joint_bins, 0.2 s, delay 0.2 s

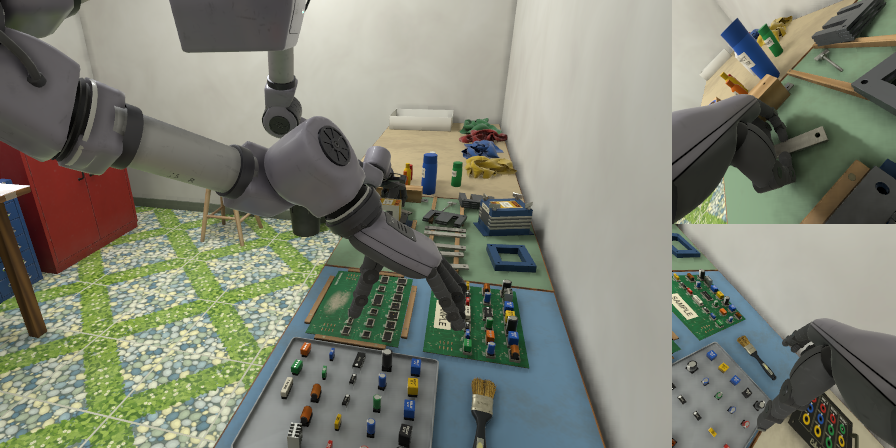R joints -66 53 136 -17 -39 66, 219 -350 1000, 0 0 -100, 100 0 0, 96, tips 15 -12 123, 26 105 124, 5 106 125, -16 106 122, -40 102 103. L joints -12 22 67 -23 -38 82, 330 534 777, 3 3 -100, -53 -84 -4, 7, tips 15 -29 107, 22 -58 109, 5 -44 70, -11 -40 62, -27 -38 56. Torso joints 618. Base. Camera 141 -812 1316, -1 92 -40, 100 0 -2

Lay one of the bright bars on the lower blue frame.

129 127 128 129 128 126 255 128 128 128 128 128 128 128 128 128 128 128 128 128 128 128 126 129 133 131 125 126 0 128 128 128 128 128 128 128 128 127 128 128 127 128 128 127 128 128 128 128
